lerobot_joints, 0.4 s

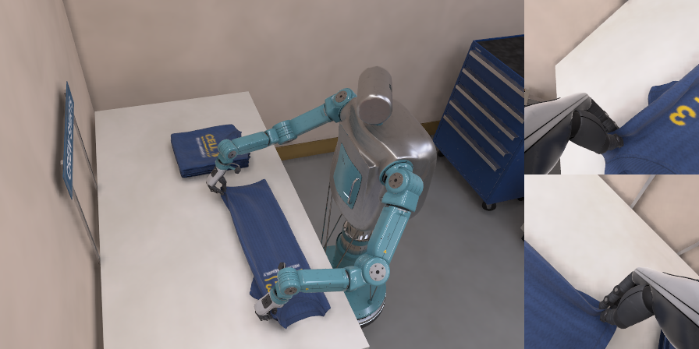R joints 53 19 -34 62 34 -78 15, 596 -227 844, -30 1 -95, 95 8 -30, 0, tips 13 35 125, 25 45 124, 4 50 126. L joints 43 39 -27 72 45 -76 14, 546 384 845, -30 -7 -95, -95 -8 30, 0, tips 14 -34 125, 20 -49 125, 4 -49 125. Torso joints 331. Base. Camera 825 1092 2258, -21 -68 -70, -96 26 4
{"right_j1.pos": 53.0, "right_j2.pos": 19.3, "right_j3.pos": -33.9, "right_j4.pos": 62.3, "right_j5.pos": 34.1, "right_j6.pos": -77.7, "right_j7.pos": 14.6, "right_grip.pos": 0, "right_thumb_x.pos": 13.3, "right_thumb_y.pos": 34.6, "right_thumb_z.pos": 125.2, "right_index_x.pos": 25.0, "right_index_y.pos": 44.8, "right_index_z.pos": 123.9, "right_middle_x.pos": 4.1, "right_middle_y.pos": 49.8, "right_middle_z.pos": 125.7, "left_j1.pos": 43.0, "left_j2.pos": 39.4, "left_j3.pos": -26.6, "left_j4.pos": 72.2, "left_j5.pos": 44.5, "left_j6.pos": -76.5, "left_j7.pos": 13.8, "left_grip.pos": 0, "left_thumb_x.pos": 13.7, "left_thumb_y.pos": -34.4, "left_thumb_z.pos": 125.3, "left_index_x.pos": 19.5, "left_index_y.pos": -48.9, "left_index_z.pos": 125.1, "left_middle_x.pos": 3.5, "left_middle_y.pos": -49.0, "left_middle_z.pos": 125.4, "t1.pos": 331.3, "forward.pos": 0.0, "left.pos": 0.0, "turn_left.pos": 0.0}

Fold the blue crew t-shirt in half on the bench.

{"right_j1.pos": 57.5, "right_j2.pos": 14.8, "right_j3.pos": -35.7, "right_j4.pos": 49.7, "right_j5.pos": 32.3, "right_j6.pos": -72.6, "right_j7.pos": 11.0, "right_grip.pos": 0, "right_thumb_x.pos": 17.1, "right_thumb_y.pos": 57.6, "right_thumb_z.pos": 116.7, "right_index_x.pos": 20.0, "right_index_y.pos": 36.0, "right_index_z.pos": 119.8, "right_middle_x.pos": 4.7, "right_middle_y.pos": 42.8, "right_middle_z.pos": 122.2, "left_j1.pos": 47.8, "left_j2.pos": 35.1, "left_j3.pos": -29.5, "left_j4.pos": 62.1, "left_j5.pos": 41.5, "left_j6.pos": -73.6, "left_j7.pos": 10.1, "left_grip.pos": 0, "left_thumb_x.pos": 17.5, "left_thumb_y.pos": -58.3, "left_thumb_z.pos": 117.0, "left_index_x.pos": 19.7, "left_index_y.pos": -35.2, "left_index_z.pos": 119.5, "left_middle_x.pos": 4.5, "left_middle_y.pos": -42.1, "left_middle_z.pos": 121.8, "t1.pos": 331.3, "forward.pos": 0.0, "left.pos": 0.0, "turn_left.pos": 0.0}
